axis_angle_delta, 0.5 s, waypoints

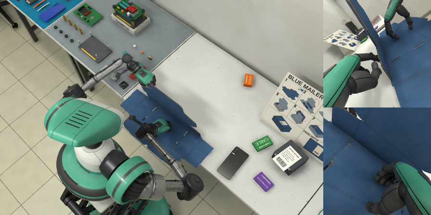R 375 -14 17, 2 0 -100, 100 -1 2, 50, tips 14 13 125, 21 78 125, 4 78 125, -12 80 122, -28 82 109. L 506 186 34, 2 -34 -94, -7 94 -34, 0, tips 33 -78 95, 39 -104 122, 5 -40 64, -10 -37 59, -22 -38 54. Base. Camera -102 -658 1699, 30 38 -87, 70 -71 -7

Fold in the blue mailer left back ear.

right position: -0.1 -0.2 -1.3; rotation: -0.40 0.91 -0.11 1.4; gripper: 5.6; thumb: 0.3 -0.1 0.0; index: -0.1 0.6 0.1; middle: 0.0 0.4 0.2; ring: 0.0 0.0 0.0; little: 0.0 0.0 0.0
left position: -4.2 2.6 -0.7; rotation: 0.01 0.01 1.00 24.1; thumb: 0.1 0.0 -0.1; index: -0.6 -0.4 -0.1; middle: 0.0 0.0 0.0; ring: 0.0 0.0 0.0; little: 0.0 0.0 -0.1
base: 0.0 0.0 0.0
